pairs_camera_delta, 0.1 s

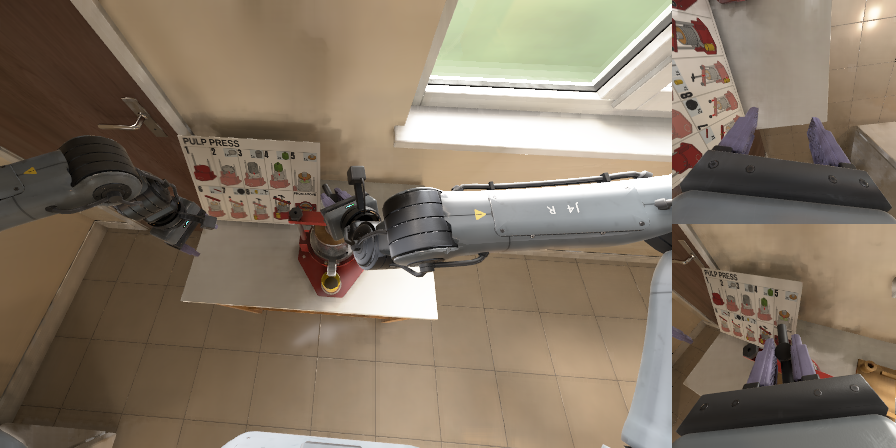R -8 -57 528, -36 -43 83, 90 -40 18, 23. L -341 35 610, 0 41 91, -37 85 -38, 70. Base. Head 4 66. Camera 802, 0 -41 -91

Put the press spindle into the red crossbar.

R: position x=+0 y=+1 z=+3 rotation rx=-0.5 ry=+2.1 rz=+3.4 grip=-23 | L: position x=+0 y=+0 z=+0 | base forward=+0 left=+0 turn_left=+0.0
